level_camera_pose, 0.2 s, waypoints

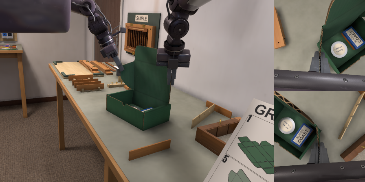R 139 210 788, 7 95 30, 99 -4 -12, 2. L -56 217 987, 51 86 7, 7 4 -100, 2. Base. Camera 394, 2 31 95, 100 -7 0
R535553447507595530599496488002 L486554497551586507507504400002 B500500500

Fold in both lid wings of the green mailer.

R531553447516594531593496463000 L486555492551584521532504405000
